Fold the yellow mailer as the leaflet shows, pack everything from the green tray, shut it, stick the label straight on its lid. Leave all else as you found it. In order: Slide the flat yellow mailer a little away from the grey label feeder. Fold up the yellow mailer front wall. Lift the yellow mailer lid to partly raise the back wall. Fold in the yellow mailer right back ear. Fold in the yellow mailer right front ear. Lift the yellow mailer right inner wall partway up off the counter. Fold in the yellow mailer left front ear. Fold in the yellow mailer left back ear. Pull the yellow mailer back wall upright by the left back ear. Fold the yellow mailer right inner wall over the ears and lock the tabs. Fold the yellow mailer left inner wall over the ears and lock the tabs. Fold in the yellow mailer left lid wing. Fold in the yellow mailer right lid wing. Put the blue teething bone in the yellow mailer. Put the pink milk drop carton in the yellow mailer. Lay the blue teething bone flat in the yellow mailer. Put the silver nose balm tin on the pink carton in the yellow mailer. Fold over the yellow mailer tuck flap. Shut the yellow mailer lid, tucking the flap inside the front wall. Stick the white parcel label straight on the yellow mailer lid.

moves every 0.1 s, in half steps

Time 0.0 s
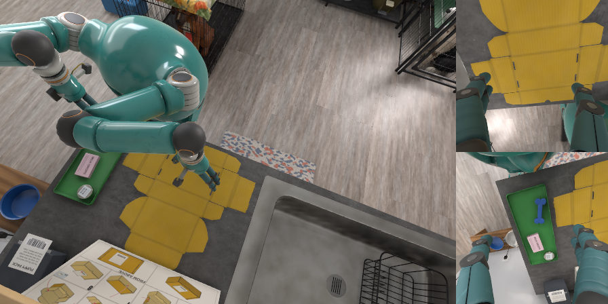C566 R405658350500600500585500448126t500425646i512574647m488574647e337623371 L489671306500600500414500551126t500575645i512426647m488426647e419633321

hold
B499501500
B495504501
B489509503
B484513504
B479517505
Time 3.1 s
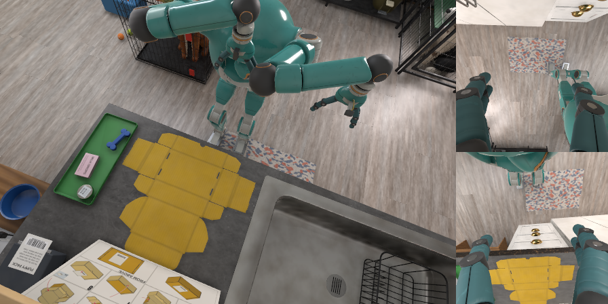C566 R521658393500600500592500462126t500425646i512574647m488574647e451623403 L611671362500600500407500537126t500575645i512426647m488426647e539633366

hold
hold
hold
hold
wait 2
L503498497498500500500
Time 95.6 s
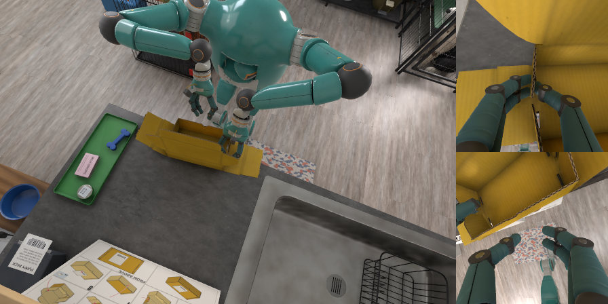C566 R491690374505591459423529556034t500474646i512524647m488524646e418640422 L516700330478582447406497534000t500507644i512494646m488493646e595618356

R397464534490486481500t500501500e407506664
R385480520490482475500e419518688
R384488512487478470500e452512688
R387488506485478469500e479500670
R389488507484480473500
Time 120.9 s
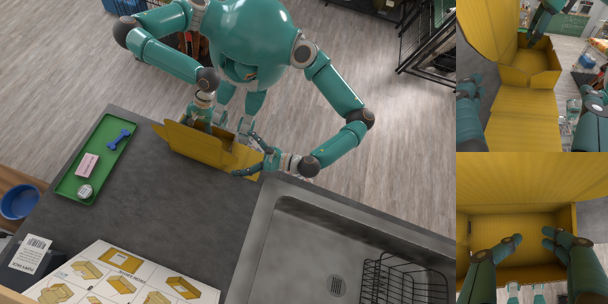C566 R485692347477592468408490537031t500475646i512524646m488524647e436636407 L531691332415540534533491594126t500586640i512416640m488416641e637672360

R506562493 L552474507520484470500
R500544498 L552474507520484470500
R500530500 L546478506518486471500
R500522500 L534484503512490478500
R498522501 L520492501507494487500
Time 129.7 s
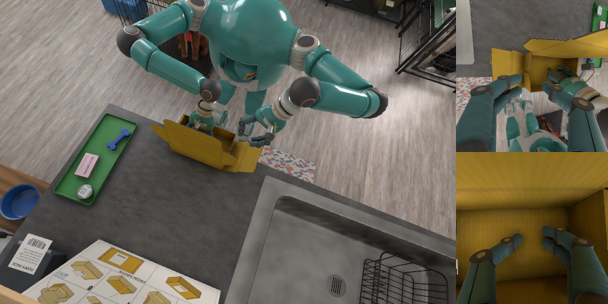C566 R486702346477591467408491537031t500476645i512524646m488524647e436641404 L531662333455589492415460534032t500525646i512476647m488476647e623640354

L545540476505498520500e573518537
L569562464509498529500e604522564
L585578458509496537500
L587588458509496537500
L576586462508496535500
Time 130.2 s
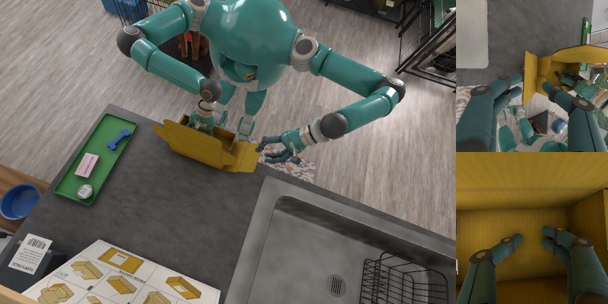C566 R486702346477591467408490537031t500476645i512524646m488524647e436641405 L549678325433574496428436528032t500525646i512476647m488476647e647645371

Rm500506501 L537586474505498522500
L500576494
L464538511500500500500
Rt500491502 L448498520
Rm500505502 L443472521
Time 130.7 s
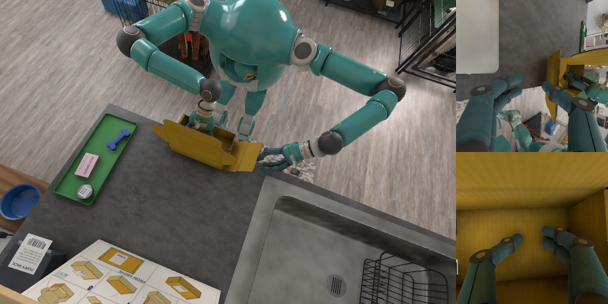C566 R486702346477591467408491537031t500476645i512524646m488524646e436641405 L548692324426567496434429526032t500525646i512476647m488476647e649648372

L446460519499500496500
L445458521497500489500
L441460520492500483500
L439470522490500481500e447492456
L436484523492500482500e438490453
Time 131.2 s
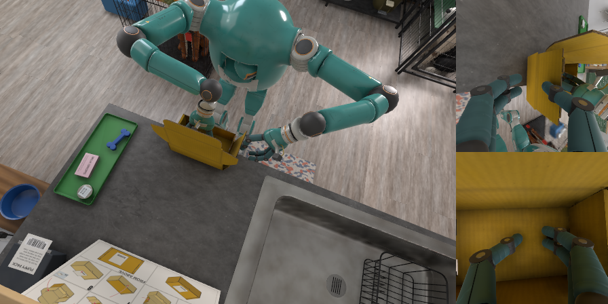C566 R486702346477591467408490537031t500476645i512524646m488524646e436641404 L532681330434575492427438529032t500525646i512476647m488476647e639648363

L445498521496500484500
Rt500491502 L454510517495500486500
L462520513494500484500t500501500
L466526512493500480500t500501500
L466530510489500468500
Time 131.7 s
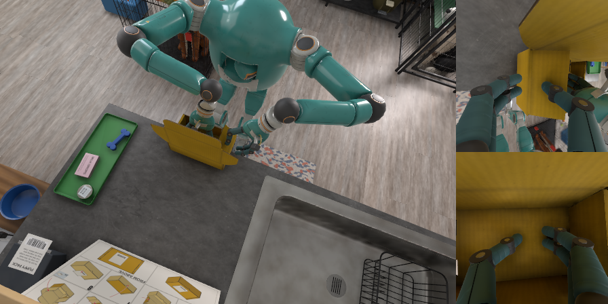C566 R486702346477591467408490537031t500476645i512524646m488524646e436641404 L521684335446583488418452532032t500524645i512476647m488476647e624647353

L471532509486500459500t500501500
R498520500502500499500 L478526507485500463500
L489518503487500470500t500502500
L496512499494500482500
hold
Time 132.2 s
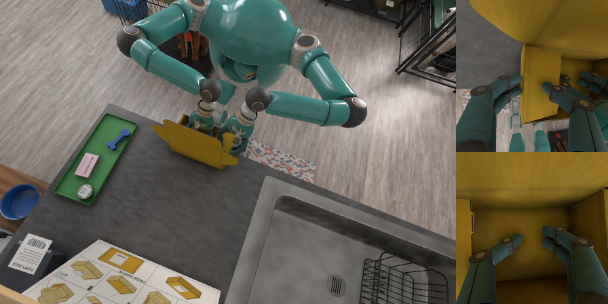C566 R486702346477592467408491537031t500475645i512524646m488524646e436641404 L517689337471593478409480536032t500525645i512476647m488476647e607644348

Lt500501501
hold
L499502498499500498500
L497506495495500488500
L494512492491500479500
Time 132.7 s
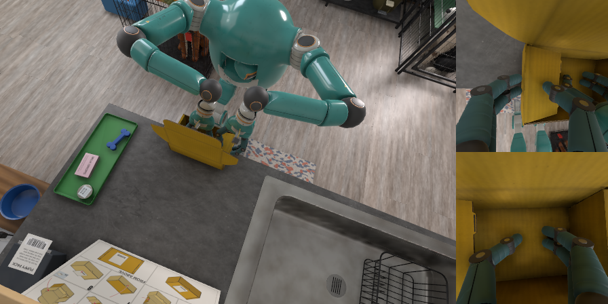C566 R486702346477592467408491537031t500476645i512524646m488524646e436641404 L517689336475594476408484536033t500526646i512476647m488476647e605644347

L491520485487500478500t500499500
L491526479486500482500
L492528475486498490500
L493530471486498498500
L493532471486500505500t500498500
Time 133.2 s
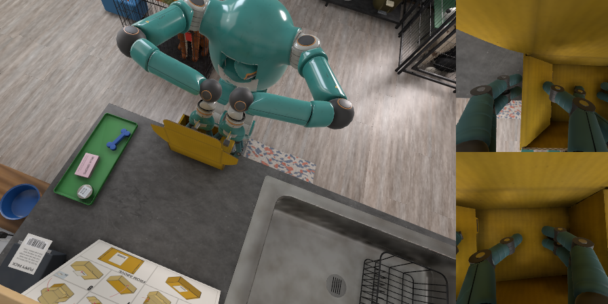C566 R486702346477592467408491537031t500475645i512524646m488524646e436641404 L514695331486593465407500537033t500526646i512476647m488476647e596645346

L492530473484500506500
Rt500492503m500505503 L495524478486500507500
L496520484488500505500
Lt500498500
R498520500m500506502
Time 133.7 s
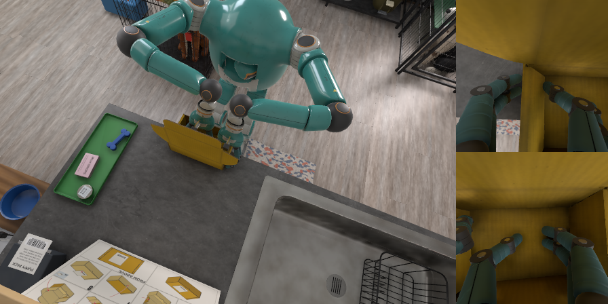C566 R486702346477592467408491537031t500476646i512524646m488524647e436641405 L513700327482587455407500537033t500526646i512476647m488476647e597648345

Lt500498499
Lt500498499
R499502498500500500500
Rt500492501
Rm500502500 Lt500498500
R500504500m500497498
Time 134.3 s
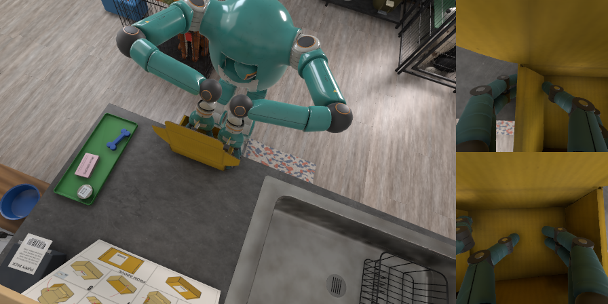C566 R486701346478592467408491537039t500470646i512524646m488528648e436641405 L513700326482587455407500537032t500525645i512475647m488475647e597648345

Rt500499500m500496498
R500500500m500496499 Li500502500
Rt500501500 Lm500502500
Rt500502500
Rt500504499 Li500502499
Rt500502499i500502500m500502500 Lt500494498i500506498m500505498
Lt500483494i500515496m500514496
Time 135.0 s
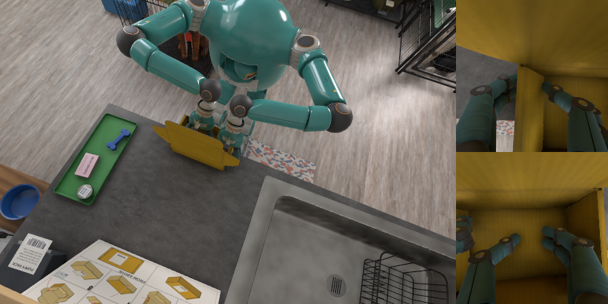C566 R486701346477592467408491537034t500473646i512524646m488524647e436641405 L513700326482587455407500537031t500524645i512476647m488476647e597648345

Ri500502500 Lt500472488i500522492m500522492
Lt500472486i500523491m500522491
Lt500474487i500523491m500522492
R498504500 L498502493
R495508497502500500500 L493502486t500479490m500519493
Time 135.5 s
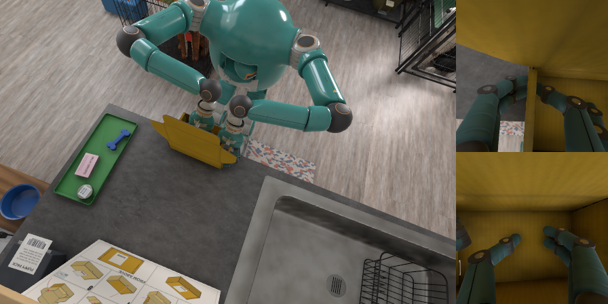C566 R486701346477592467408491537036t500473645i512526647m488526647e436641405 L513700326482587455407500537004t500509641i512489643m488488643e597648345

R493504488 L491500479t500484493i500515495
R491500479 L492498475t500488495i500510497m500512496
R488498472 L492498473t500485493i500512495m500514494
R489500470 L490500473t500482490i500515493m500517493
R489500470 L488500474t500480489i500516492m500517492
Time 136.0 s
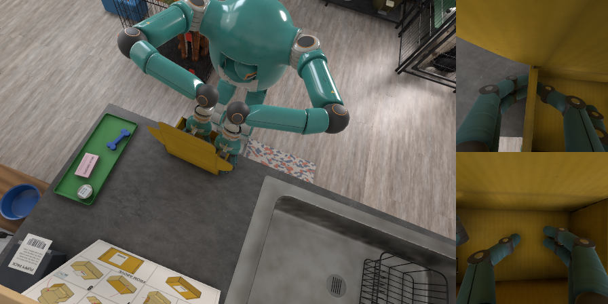C566 R483701340477592468408490537036t500472645i512526647m488526647e437642404 L510700319482587455407500537004t500509642i512489644m488488644e595649345

R489500470 L487500476t500484492i500514494m500515494
R489500477 L491500479t500484493
R492500483 L496500484t500486494i500513495m500514495
R496500491 Lt500487494i500511496m500513495
hold
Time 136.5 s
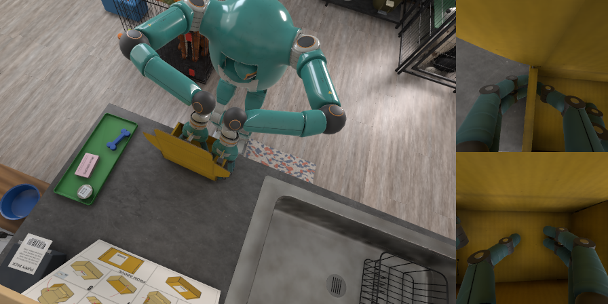C566 R481701335477592468408490537036t500472645i512526647m488526647e438643403 L508700315482587455407500537004t500510643i512489645m488488645e593650345

L500502500t500485493i500513495m500514494
hold
hold
hold
L500500502
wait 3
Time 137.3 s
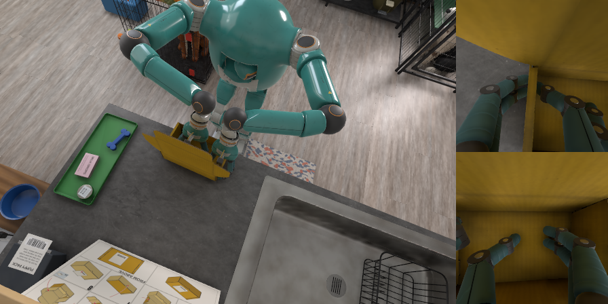C566 R481701335477592468408490537036t500472645i512526647m488526647e438643403 L508700315482587455407500537004t500510643i512489645m488488645e593650345

R500504500 L501500502493500502500t500490496i500510496m500510496
R500506500 L501500502484500506500t500493497i500507497m500508497
R500510500 L503502503475500510500t500495498i500506498m500506498
R500514500 L503500503468500512500t500497499i500504498m500505499
R500516502 L501500504465500514500t500497499i500503499m500503499
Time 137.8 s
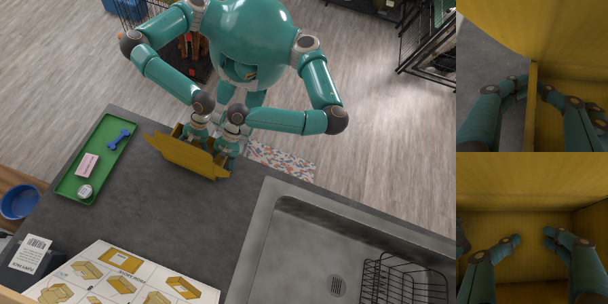C566 R481702335477592467408491537036t500473645i512526647m488526647e438643403 L509700315478579443407500537005t500511644i512489646m488489645e596651345

R500520502 L499502504465500514500t500497499i500502499
L499504504472500513500t500498499m500502499
Rt500499501m500499500 L500508502479500509500m500501500
L500514500489500503500m500502499
L500526502t500497499m500504499
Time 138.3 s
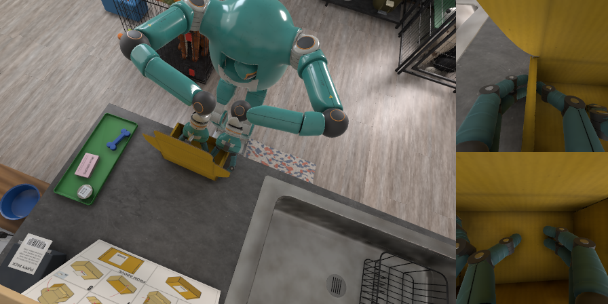C566 R481702335477591467408491537036t500474645i512526647m488527646e438643403 L509700316471560425407499536007t500511644i512488646m488487646e598655344

L500530500i500504499
Rt500498501m500498500 L500532500t500496499m500504499
hold
Rt500498502 Lt500497499m500504499
Rt500497502
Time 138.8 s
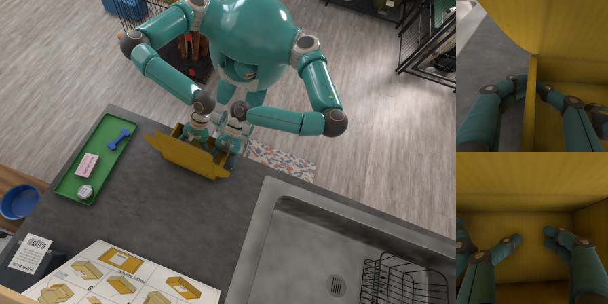C566 R481702335478591466408491537036t500474645i512526647m488527646e438643403 L509701316471561427407499536006t500510644i512487646m488487646e598655344

Rm500497500
Lt500498499i500503499m500503499
Rt500496501 L502520499496500501500t500499500i500501500m500501500
Rm500497500 L500510498500500498500t500501500i500499500m500499500e500494500
L501494496505500495500t500502500i500498500m500498500
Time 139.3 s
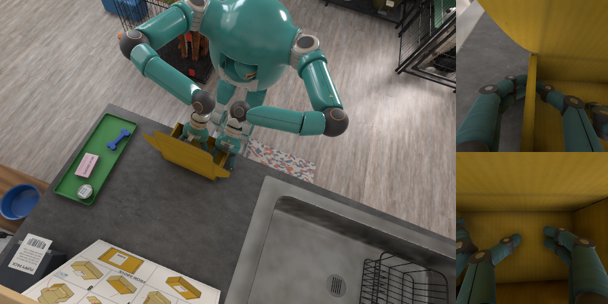C566 R481702335478592466408491537035t500474645i512526647m488526647e438643403 L509701316472565429407500537008t500511644i512486646m488486646e597654344

L500474494512500493500t500504500i500497500m500496500
Rt500496501 L498442491523500489500t500505500i500496500m500495500
L502422492534500488500t500508500i500495500
L512422493544504499500t500506501
L525436490548508514500t500504501
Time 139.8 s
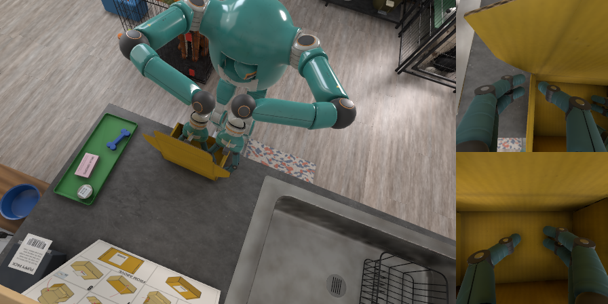C566 R481702335478592466408491537036t500473645i512526647m488525647e438643403 L510685315474584452408493538021t500519645i512481646m488481646e598644346

L538456487548512529500t500502501
L545474485544512536500
L547480485542510539500
Rt500496502 L547482485541510541500
L547484485543510542500
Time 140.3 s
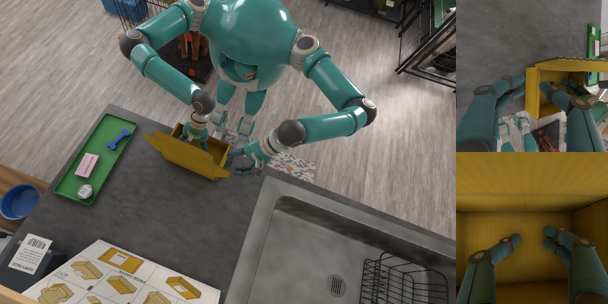C566 R481702335478592466408491538036t500473645i512526647m488526647e438643403 L522677313441580491422447534023t500520645i512480646m488481646e618649350

L547486485543510542500
Rm500498500 L545486485541510541500
L543486486540510539500
L535488490533508533500
L524492494523506524500e508518502
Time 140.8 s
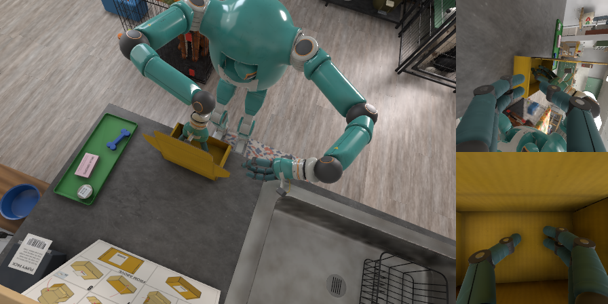C566 R481702335478592466408491537036t500473646i512526647m488526647e438643403 L533672310418553520449415516023t500521645i512480646m488481646e627659353

L512498495514504512500
Rt500495501 L503500497505502503500
hold
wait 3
L499504498
L499506498
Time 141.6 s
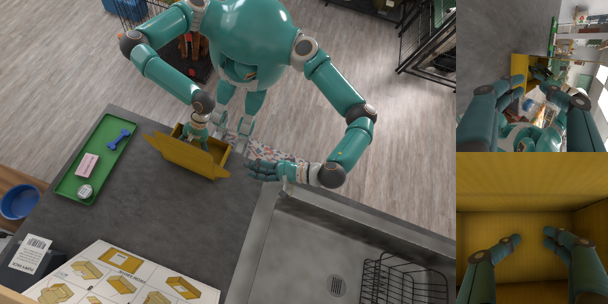C566 R481702335478592466408491538036t500473645i512526647m488526647e438643403 L534672310416550523452413513023t500521645i512480646m488481646e627660353

Rm500499499
L499502498
hold
hold
Rt500494502m500500501 L483498477t500495500i500504500m500504500
L466494454500502500500
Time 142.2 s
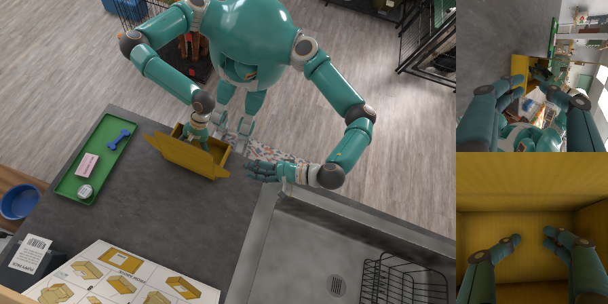C566 R481702335478592466408492538035t500474645i512526647m488525646e437643403 L533672308416550523452413513022t500520645i512481646m488481646e625660352

Rm500501501 L446494437500504500500t500495500i500504500m500504500
L435496432500504500500t500495500i500505500m500504500
L429512461t500495500m500504500
Rt500494502m500502501 L432528499t500495500i500505500m500504500
L463532524t500495500i500505500m500504500
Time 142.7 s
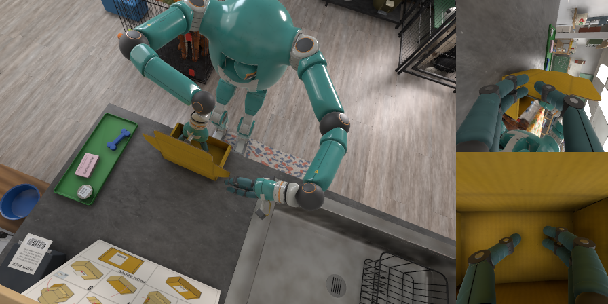C566 R481702335478592466408492538035t500473645i512526647m488524646e438643403 L516674298417549526453413515007t500512645i512487646m488487646e602661345

Rm500503501 L496522538500496500500t500495500i500505500m500504500
L515510553500494500500t500495500i500505500m500504500
Rt500493502 L513504569500492500500i500505500m500504500
Rm500503501 L491502574500490500500i500504500m500504500
L465500572500488500500i500503500m500505500e541484517
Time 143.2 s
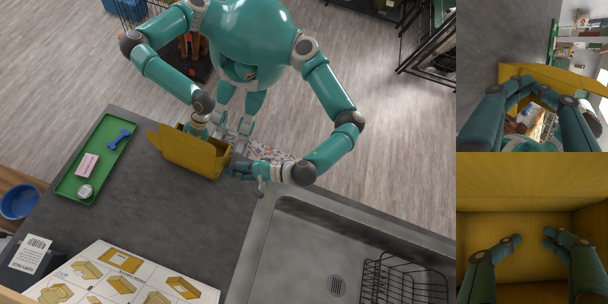C566 R481702335478592466408491538035t500474645i512526647m488525646e438643403 L516677313416550520451413512000t500506646i512494647m488491647e619663350

Rm500504501 L443502554502478500500t500493497i500505498m500506498
L429500536502466500500t500484492i500513494m500512494
Rt500492502 L434500514500468500500t500479487i500519490m500517491
L448498493500478500500t500478485i500520489m500519490
L463500482502488500500t500486491i500514493m500512494
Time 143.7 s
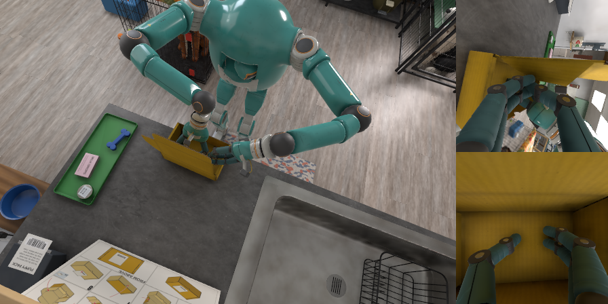C566 R481702335478592466408492538035t500473645i512526647m488526646e438643403 L501676320413550499450413500000t500500643i512497646m488496645e619657350

L476502481500494500500t500492495i500509496m500507497
L489502485t500497498i500505498m500503499
Rm500504501 L496502493t500502500i500499500m500498500
Lt500502500m500498500
L500502498t500502500i500499500m500498500
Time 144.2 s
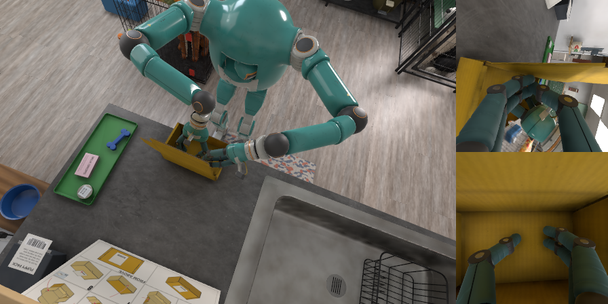C566 R481702335478592466408492538036t500473645i512526647m488526646e438643403 L498676318413550497450413499000t500502643i512496646m488495646e616657348

L518502503500506500500
L541502510500514500500
L567502513500518500500
L581502512502516500500
L575502507502510500500m500501500
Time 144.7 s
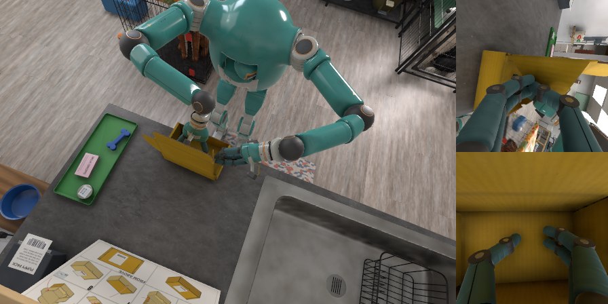C566 R481702335478592466408492538036t500473645i512526647m488526646e438643403 L511676321414550506450413504000t500504643i512496646m488494646e625659353

L556502500
Rt500492501 L530502497500502500500
L509502498
hold
Rt500493502
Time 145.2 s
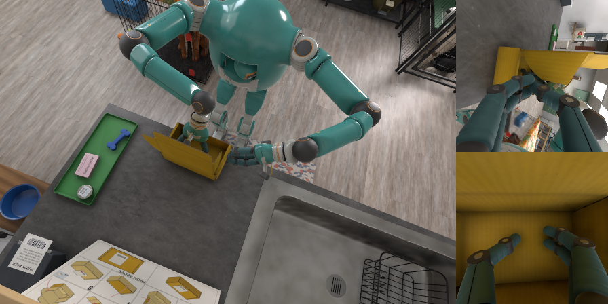C566 R481702335478592467408491538036t500473645i512526647m488526646e438643403 L519677321414550508450413505000t500504643i512496646m488494646e631659356

Lm500501500
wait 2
Rm500504502 L501500496
Rt500493502
hold
Rt500494502
hold
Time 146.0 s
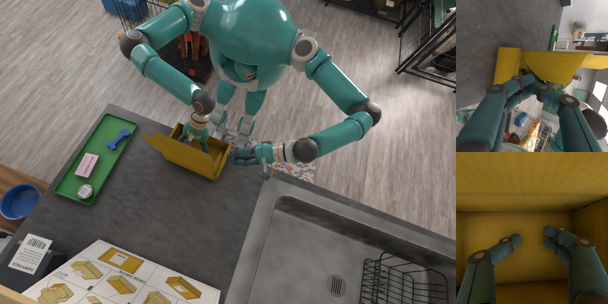C566 R481702335477592467408491538036t500473645i512526647m488526647e438643403 L519676321414550508450413505000t500504643i512496646m488495646e631659356

R498506501t500503501i500495500m500496500 Lt500501501i500499501m500499500
R496478507t500504500m500495500 Lt500509501i500491501m500493500
R491440518t500506500i500495500m500493499 L498498501497500495500t500519502i500483501m500485501
R481402532t500506499i500495500m500494499 L496492507490502483500t500521501i500481500m500483500
R464400553t500506500i500495500m500494500 L493490511481504470500m500487500
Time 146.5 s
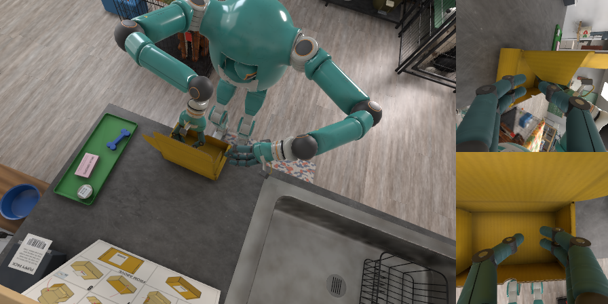C566 R478687340477592467408490537024t500479646i512520647m488520646e435637406 L518676322418557506443418510025t500522645i512480647m488481646e630657355

R442422574t500505500i500495500m500495500 L491488512474504458500t500507500i500493500m500493500
R426444580501500494500t500505500i500495500m500495500e425472584 L489486512469504451500t500502500
R417454574499498481500t500505500i500495500m500495500e414488604 L486484513468504448500t500499500e440440483
R421466552497498464500t500505500i500495500m500495500e414510610 L486486513466504448500
R431482520496498450500t500505500i500495500m500495500 L486486515466504448500
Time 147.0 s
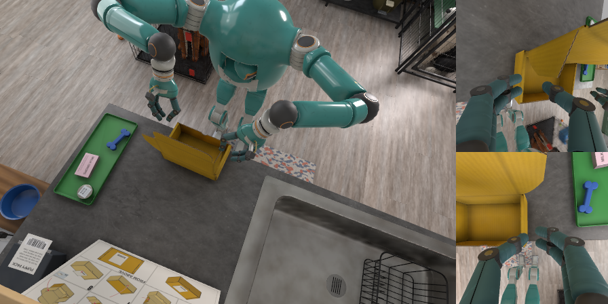C566 R459673358495594465407509536009t500486646i512513647m488512647e415632430 L516672325452587487415457532032t500525645i512476647m488476646e616642351

R444494492494496441500t500505500i500495500m500495500 L486490515468502448500
R452500479493496438500t500505500i500495500m500495500 L482494514467502450500
R454502478493496438500t500505500i500495500m500495500 L467508514469504453500
R454504478493496438500t500503500i500497500m500498500 L444530517474504458500
R455504476491496438500t500504499i500497499m500497499 L430556517483502471500
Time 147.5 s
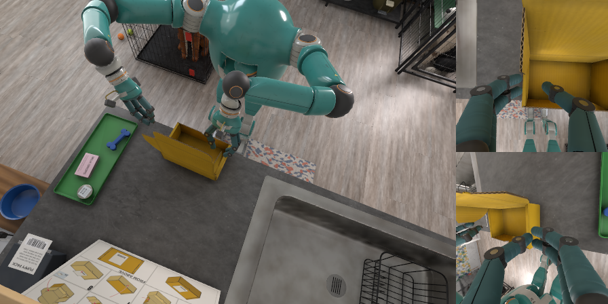C566 R447673353548578460427561531000t500493646i512506647m488507647e405644446 L507675328490592463408506539032t500525645i512476647m488476646e590632349

R455506474491496438500t500507497i500495498m500494498 L425582512491500487500
R460504478492496444500i500495498 L439596503
R470504482495498455500 L463598499
R482502489497498470500t500501500i500499500m500499500 L482584497
R495502497497498487500i500499500e500506498 L494560499e495524495
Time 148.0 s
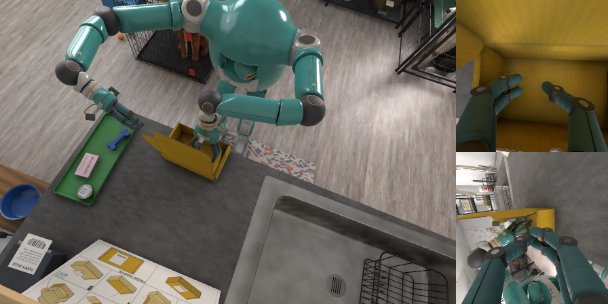C566 R439673348576550458456587525000t500495645i512505646m488504646e403656446 L496699329493592461408510539032t500525645i512476647m488476646e574642347

L500538500
Rt500502499i500498499m500498499 L502524500
L502520500t500501501
R499502498 L502522500
hold
Lm500501501
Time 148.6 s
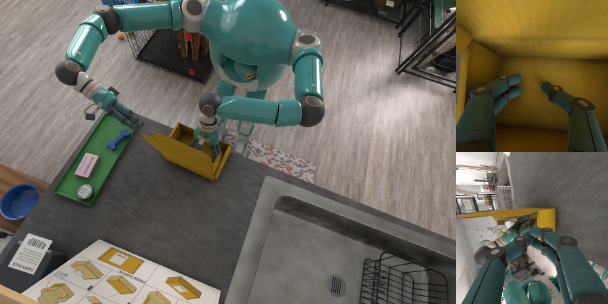C566 R439673348576550458456587524000t500495645i512504646m488504646e403655446 L495701329492591460408509539031t500523645i512476647m488475646e574644347

Lt500503502
hold
Lt500504502
R501502496 Lm500502501
L504522499503500497500
Lt500505502
R499500498
hold
R498500493 L502522500t500505502
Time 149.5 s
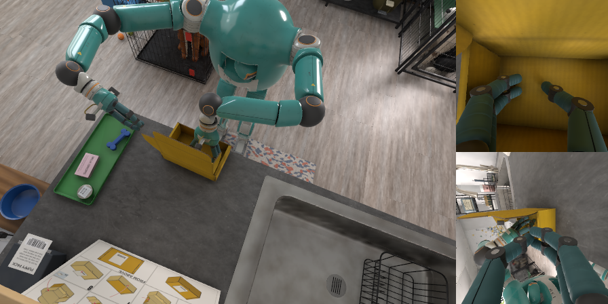C566 R439673348576550458456587524000t500495645i512504646m488504646e403656446 L495701329492591460408509539031t500524645i512476647m488476647e574644347

R494496476 L502520500
R491494452500502500500 L502518499t500506502
R497496429
R507504417 Lt500506501
R528518431 L502518500t500506501
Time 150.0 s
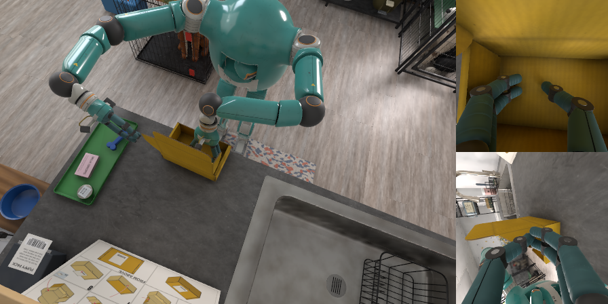C566 R439672334575550457457587525000t500495645i512504646m488504646e409657431 L495701329492591460408509539031t500524646i512476647m488476647e574644347

R546532456502502500500 Lt500506501
R539528500500504500500
R525516541500506500500 Lt500506502
R526504558500508500500
R543502556500508500500
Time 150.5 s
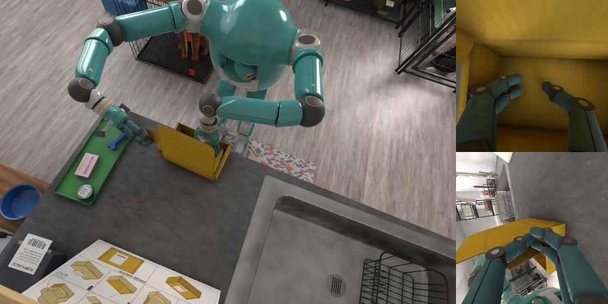C566 R448677336573550454457586527000t500495645i512504646m488505646e406659437 L496701329492591460408509539031t500525645i512476647m488477647e574644347

R562500539500508500500
R576500517500512498500
R577502489502524499500t500502499e501470504
R572504469502534500500t500502500i500497499m500496499
R552500459500530500500t500504498i500495498m500495498
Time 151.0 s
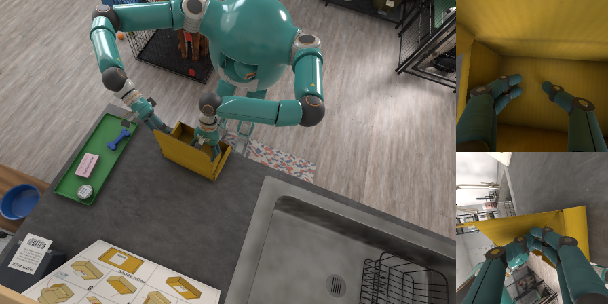C566 R466678338563551441463586535000t500496645i512505646m488504646e404652443 L495701329492591460408509539032t500525645i512476647m488476647e574644347

R529498458499520498500t500502499i500498499m500498499
R510500461498512500500
R502502469500506500500
R498502483i500498500 Lm500499500
hold
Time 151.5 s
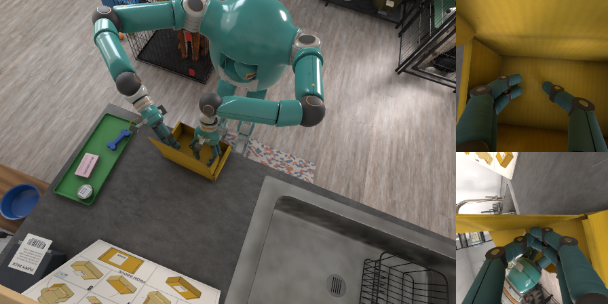C566 R470677331557550435467586538000t500496645i512505646m488504646e407650437 L496701329492591460408509539032t500525646i512476647m488477647e574644347

R497500495
R497500497
R488502514500494500500
R479502536500486500500
R463502557500482500500
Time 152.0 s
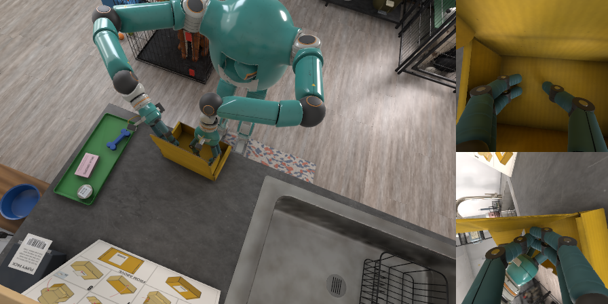C566 R468677334560550438465586537000t500496645i512504646m488504646e405651440 L495701329491591461408508539032t500525646i512476647m488476647e574644347

R452502568500484500500
R454502560500488500500
R462500542
R480502522 Lt500506501
R492502506
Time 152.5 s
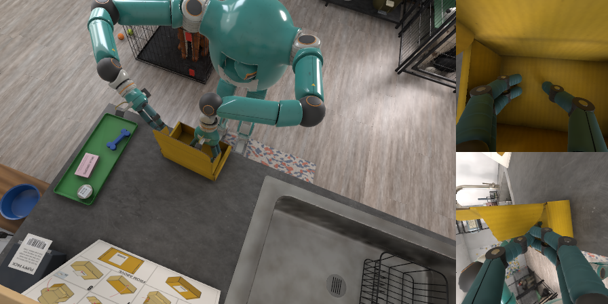C566 R458677348565550443462587533000t500496645i512504646m488504646e401653454 L495701329492591460408508539032t500525645i512476647m488476647e574644347

hold
Lm500499500
Lt500505502
hold
Lt500504502i500501500
R499502498 Lt500498500i500504499m500503500
